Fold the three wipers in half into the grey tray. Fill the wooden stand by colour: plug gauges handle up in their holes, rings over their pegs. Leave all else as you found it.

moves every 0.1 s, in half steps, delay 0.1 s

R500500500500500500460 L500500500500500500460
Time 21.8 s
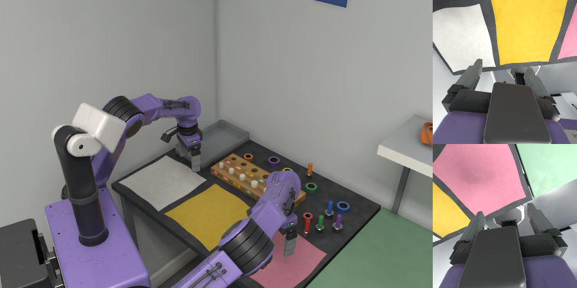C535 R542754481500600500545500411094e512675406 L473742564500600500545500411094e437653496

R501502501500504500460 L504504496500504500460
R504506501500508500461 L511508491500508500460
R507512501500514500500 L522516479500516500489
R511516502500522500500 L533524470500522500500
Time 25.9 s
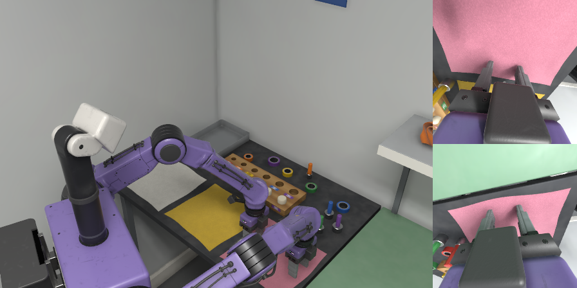C535 R561791485500600500430500429049e517702422 L527791518500600500429500429050e464682506

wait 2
L500502500
R499504499 L500504500
R499506499 L500506500
R500508500 L500508500
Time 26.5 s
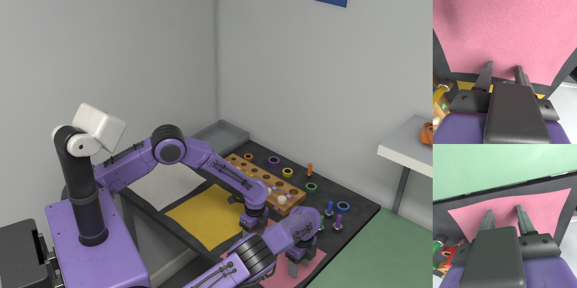C535 R560791485500600500430500429049e517703422 L527791518500600500429500429050e464682506

R500508500 L500508500
R500508500 L499508499
L499508499
hold
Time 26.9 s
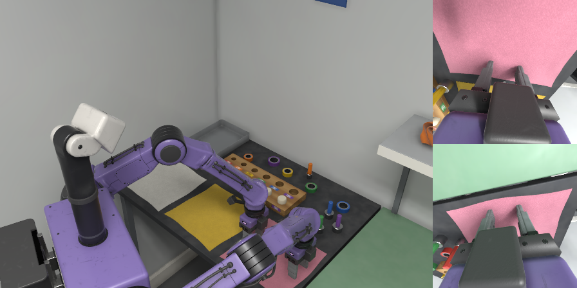C535 R560792485501600500430500429049e517703422 L527792518500600500429500429050e464683507

hold
R500508500500502500492 L500508500500500500492
hold
R501508501500500500492 L501506501500500500492
hold
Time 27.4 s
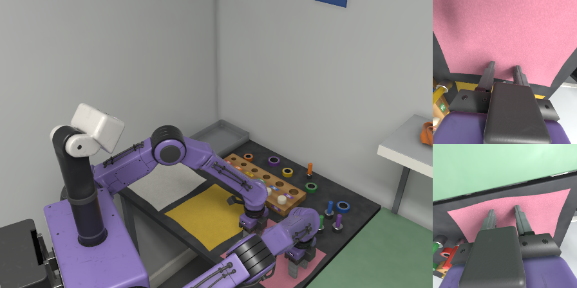C535 R560792485501600500429500430035e517703422 L527792518500600500429500429035e464683506

R503506503500500500492 L503508503500500500492
hold
R501508501500500500492 L501508501500500500492
hold
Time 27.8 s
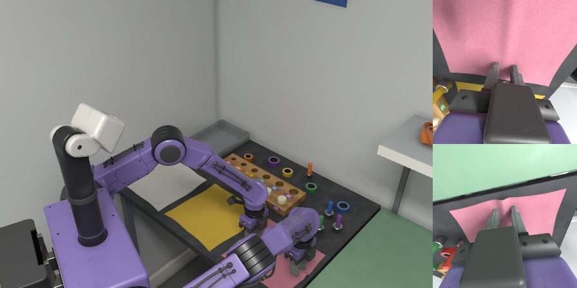C535 R560792485501600500429500430021e517703422 L527792518500600500429500429021e464683506

R501506501500500500492 L501508501500500500492
hold
R503508500500500500494 L501506501500500500494
hold
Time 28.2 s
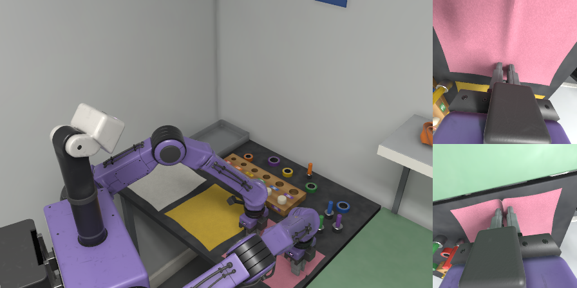C535 R560792485501600500429500430005e517703422 L527792518500600500429500429006e464683506

R504508501500500500497 L501508501500500500497
R504506501
hold
hold
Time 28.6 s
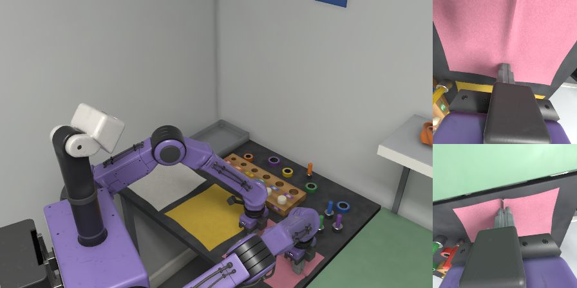C535 R560792485501600500429500430002e517703422 L527792518500600500429500429000e464683506

R501508501500500500497
hold
hold
hold
hold
R503506500
hold
R503508500
L501506501
hold
L501508501
hold
hold
hold
hold
hold
hold
hold
hold
hold
hold
hold
hold
L501506501
hold
L501508501
hold
R503506500
hold
R503508500
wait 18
L506492500
L510484498499500501500
L510484498
hold
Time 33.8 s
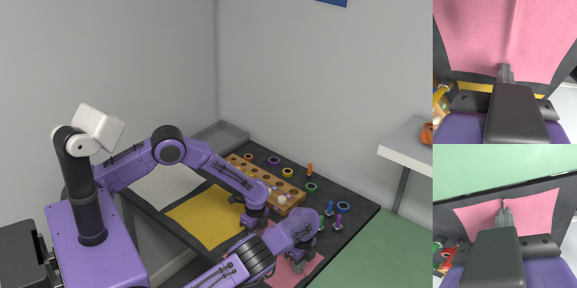C535 R560792485501600500429500430002e517703422 L528790518500600500429500429000e464682506

hold
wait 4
R501502501
hold
hold
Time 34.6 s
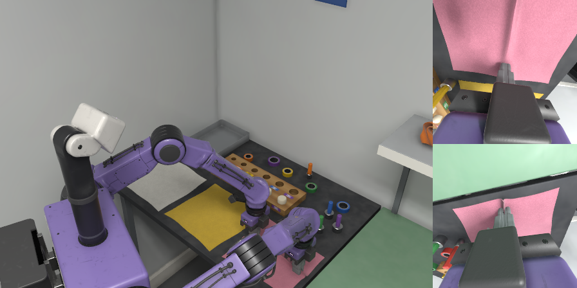C535 R560792485501600500429500430002e517703422 L528790518500600500429500429000e464682506

hold
hold
L500500500500500500540
L500500500500500500540
L500500500500500500540
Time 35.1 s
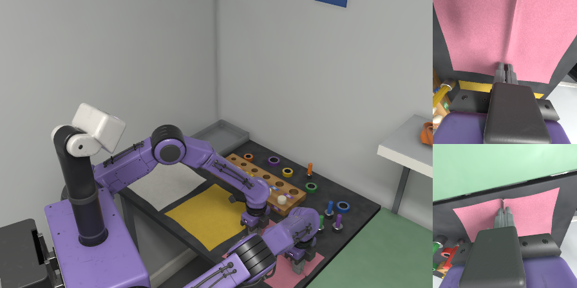C535 R560792485501600500429500430002e517703422 L528790518500600500429500429037e464682506

L500500500500500500517
hold
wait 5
L504508498
L505512494
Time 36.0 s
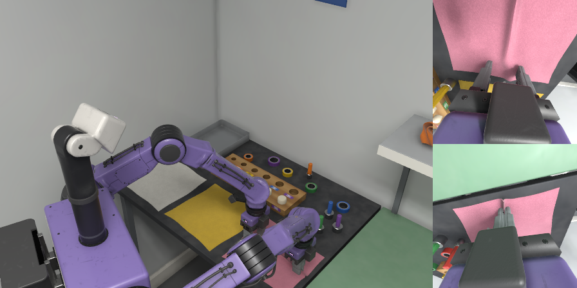C535 R560792485501600500429500430002e517703422 L528790517500600500429500429054e464682506

L505512494
hold
hold
hold
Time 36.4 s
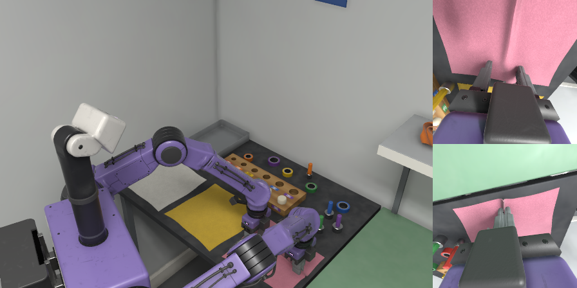C535 R560792485501600500429500430002e517703422 L529791517500600500429500429054e465683506

hold
L500504500
L500508500
L500510500
L501510501
hold
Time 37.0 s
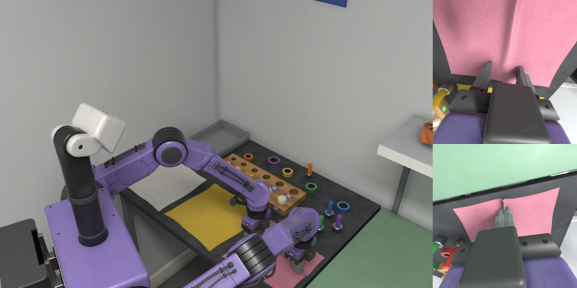C535 R560792485501600500429500430002e517703422 L529792517500600500429500429054e465684506

hold
hold
L501510501500500500492
hold
L500508500500500500492
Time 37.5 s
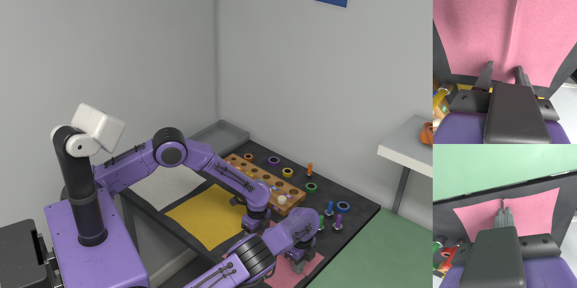C535 R560792485501600500429500430002e517703422 L529792517500600500429500429047e465684506

hold
L500508500500500500492
hold
L500510500500500500492
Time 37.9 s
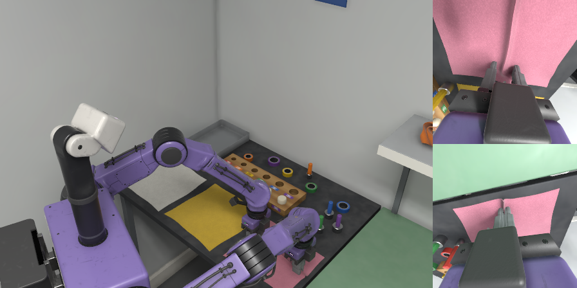C535 R560792485501600500429500430002e517703422 L529792517500600500429500429036e465684506

hold
L500508500500500500492
hold
L501508501500500500492
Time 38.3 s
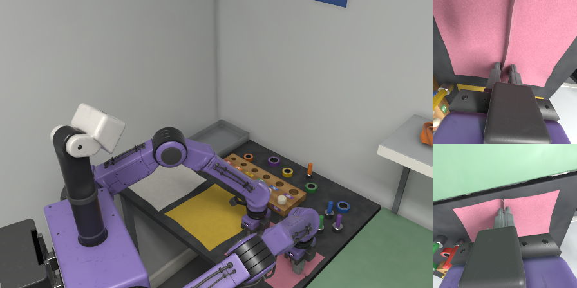C535 R560792485501600500429500430002e517703422 L529792517500600500429500429022e465684506

hold
L501510501500500500494
hold
L500508500500500500497
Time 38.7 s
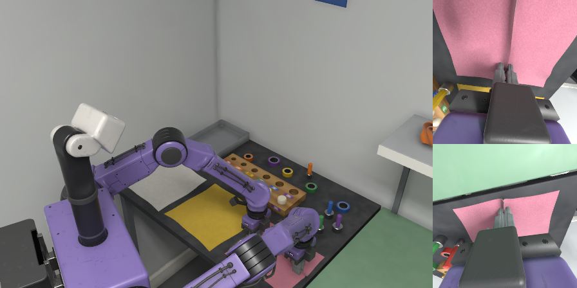C535 R560792485501600500429500430002e517703422 L529792517500600500429500429008e465684506

hold
L499508499499500501497
L499510499
hold
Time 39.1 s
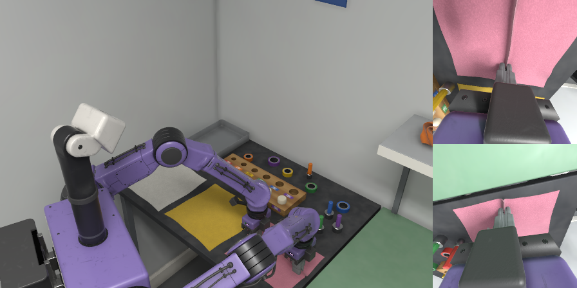C535 R560792485501600500429500430002e517703422 L529792517500600500429500429002e465684506

hold
L499508499
hold
L499510499
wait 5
R501494501 L499502499
R501486501 L499494499
R501472501 L499478499
R499462499 L499462499
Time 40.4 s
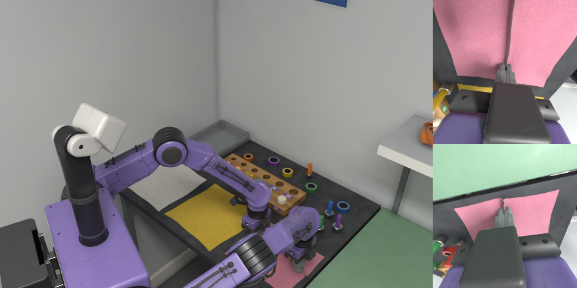C535 R561790486501600500429500429002e517701422 L529791517499600500429500429002e465683506

R499450499 L499448499
R499442499 L499442499
R500438500 L500438500
R500438500500500503500 L500438500
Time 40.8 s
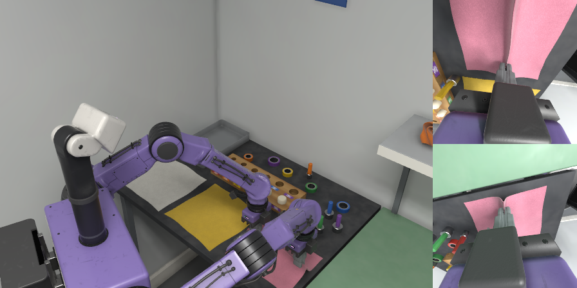C535 R560781485501600500429500430002e516696420 L529782517500600500429500429002e462678505

R500436500 L500438500
R500438500 L499438499
R500438500 L499438499
R501442499500498500500 L497440497
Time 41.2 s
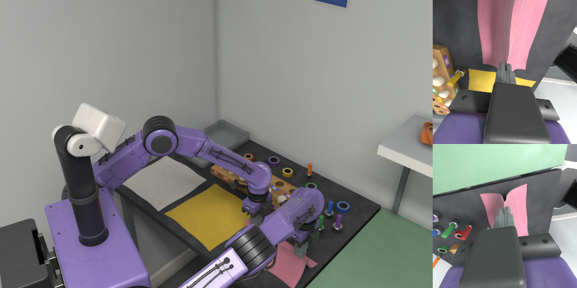C535 R560770485500600500429500430002e515691419 L529771516500600500429500429002e458672505

R501444499500494500500 L494444492500496500500
R503450497500488500500e490476499 L489450485500490500500
R503456494500482500500 L485458475500482500500
R504464493500476500500 L482464470500476500500
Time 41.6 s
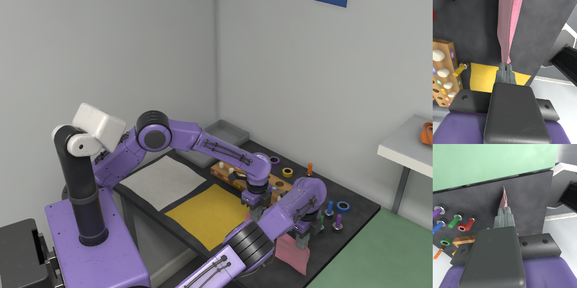C535 R561761485500600500433500426002e514687418 L527762514500600500433500426002e454667503

R504468493500474500500 L480468463500472500500
R505470494500472500500 L480468460500470500500e475474483
R504470496500472500500 L479470458499470501500
R504470496500470500500 L479470458499470501500e474478490
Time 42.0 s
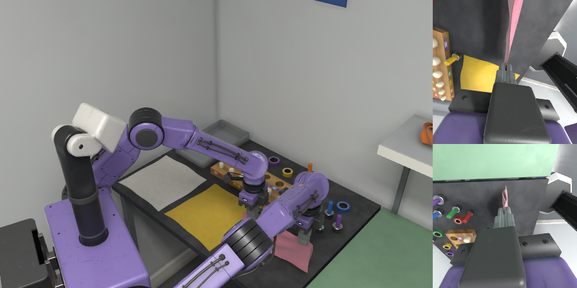C535 R562756484500600500446500416002e514685417 L524757508500600500446500416002e450663499

R503470497500470500500 L480472457500472500500e476478491
R503470497500470500500 L481472455500472500500e474480495
R501472499500472500500 L483470454500472500500e476480497
R500472497499472501500 L483472454499470501500e477482498
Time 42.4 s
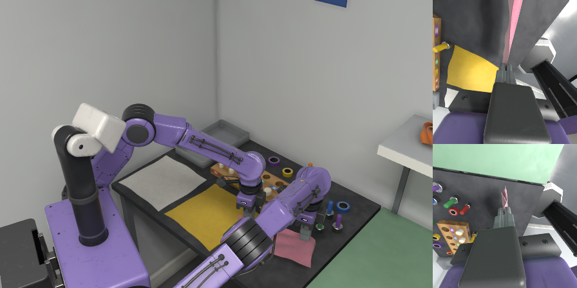C535 R562751483500600500461500408002e513684416 L521752500500600500461500408002e446659497

R499472499500472500500 L484470455499470501500e479484497
R499470499500470500500 L484472455500472500500e480484489
R499470499500470500500 L487470455500472500500e480486489
R497470497500472500500 L487472455500472500500e483488492
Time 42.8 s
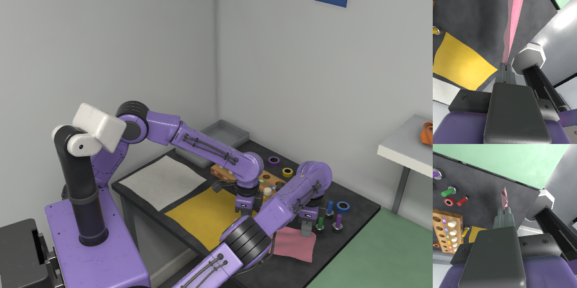C535 R562746483500600500477500403002e513683416 L518747493500600500477500403002e442656496

R496474499500474500500 L488474457499474501500e486490501
R496478499500476500500 L490476464499476501500e487492505
R496482499500480500500 L493480472500480500500e490494502
R496486499499486499500 L495486479500486500500e493496496
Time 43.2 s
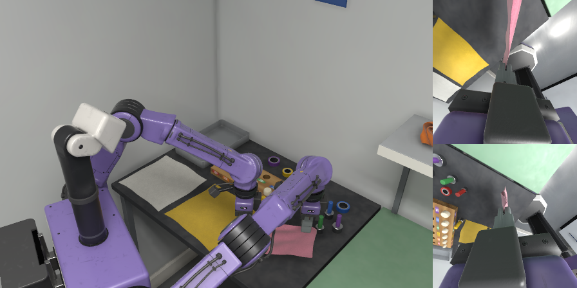C535 R561742483500600500491500400002e512681415 L517743486500600500491500400002e440655496

L497492486500492500500
R499496499500496500500
hold
hold
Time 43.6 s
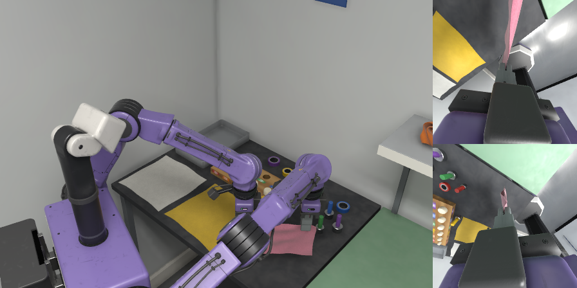C535 R561741483500600500495500400002e512680415 L516742485500600500495500400002e440654495

hold
hold
hold
hold
hold
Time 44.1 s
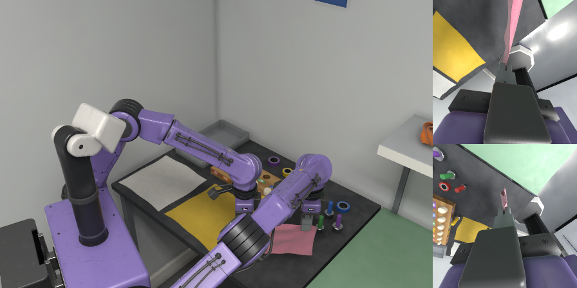C535 R561741483500600500495500400002e512680415 L516742485500600500495500400002e440654495

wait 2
B500500502
B502500509
B504500520
R500500503 L500500503 B506500532
R500500506 L500502506 B507500543
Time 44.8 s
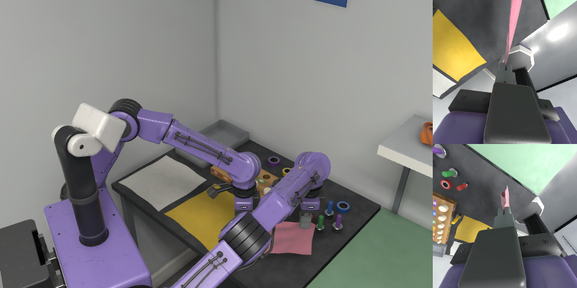C535 R560741488500600500499500400002e514680421 L515742489500600500498500400002e437654497

B509500553
R497500503 L497500503 B511501562
R497500503 L497500503500498500500 B513501569
B513501574
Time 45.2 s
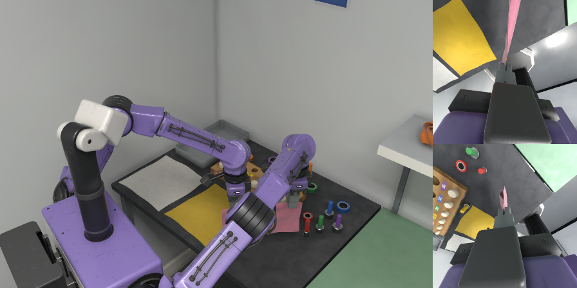C535 R552741514500600500515500401002e517681441 L507742507500600500515500401002e429654503

B514501577
B514501579
B514501579
B514501577
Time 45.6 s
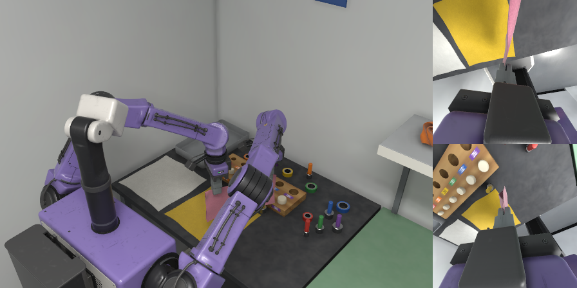C535 R533741547500600500537500407002e517681468 L492742530500600500538500407002e416654507

L499498499 B513501573
B512501568
B511501560
B509501551
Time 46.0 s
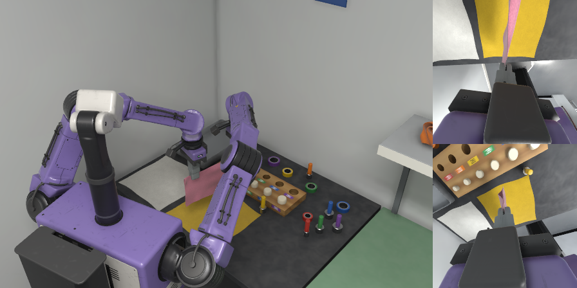C535 R510741573500600500556500417002e511681491 L473742548500600500557500418002e405654509

L501500499 B507501541
L503500497 B506500530
R503498497 B504500518
R504500498
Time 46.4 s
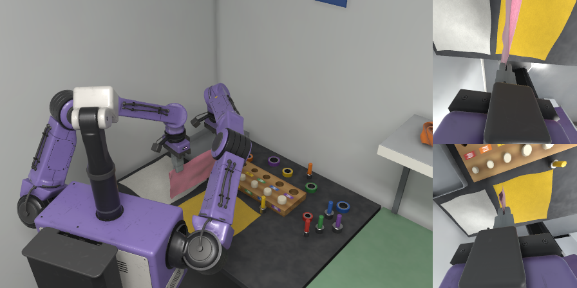C535 R496741584500600500565500424002e507681502 L462742555500600500565500424002e400654509

R506500497 L503498497 B507500502
L503498497 B518500501
B530500502
B541500503
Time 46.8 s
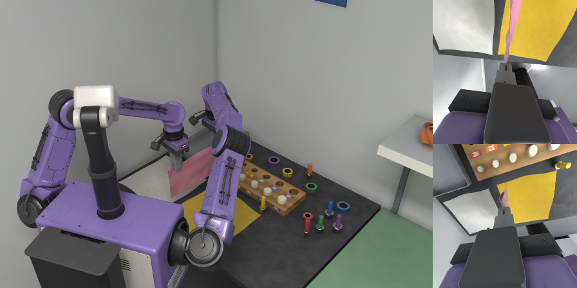C535 R497740588500600501566500425002e509680508 L463741559500600501566500425002e402654515

B550500504
B558501505
B563501506
B566501505
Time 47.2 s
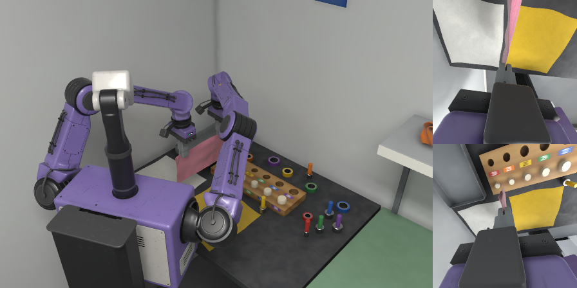C535 R502741611500600500567500426002e516681533 L469742581500600500567500426002e408654537

B566500505
B565500506
B561501506
B555501506
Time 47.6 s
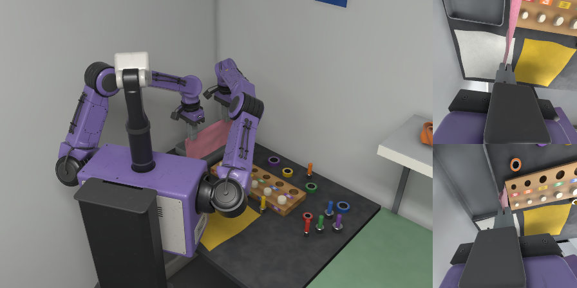C535 R508741640500600500568500427002e523681560 L475742609500600500569500427002e415654563

B546500503
B537500502
B525500503
B513500502
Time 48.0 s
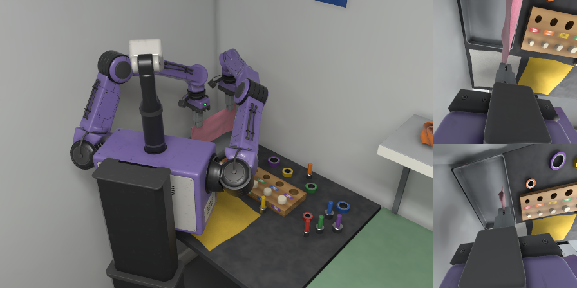C535 R511742659500600499569500428002e527681577 L479742627500600500570500428002e419655579

hold
hold
R498496496
hold
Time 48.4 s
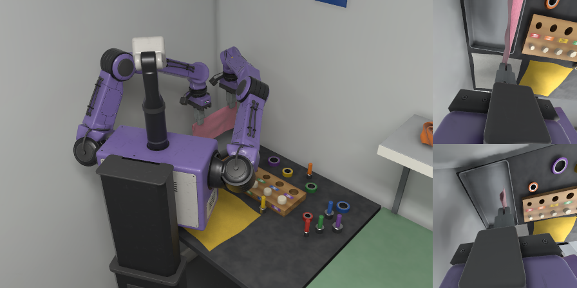C535 R512741659500600500569500428002e527681577 L479742628500600500570500428002e419654580

hold
hold
hold
hold
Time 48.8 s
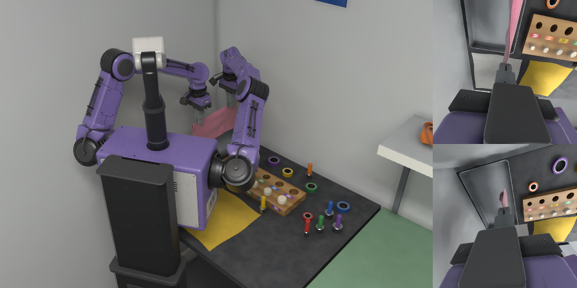C535 R511741660500600500569500428002e527681578 L479742629500600500570500428002e419654579

hold
hold
hold
hold
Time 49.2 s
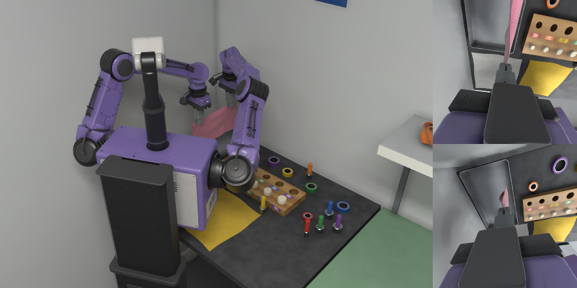C535 R511741660500600500569500428002e527681578 L479742629500600500570500428002e419654579

hold
hold
hold
hold
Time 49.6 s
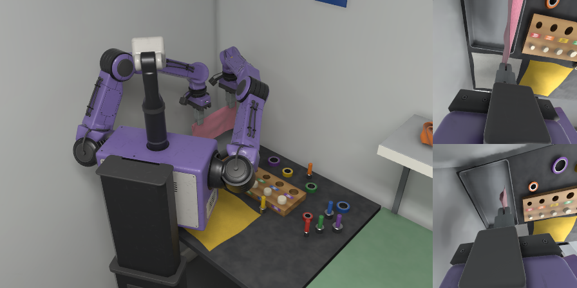C535 R511741660500600500569500428002e527681578 L479742629500600500570500428002e419654579

hold
hold
hold
hold
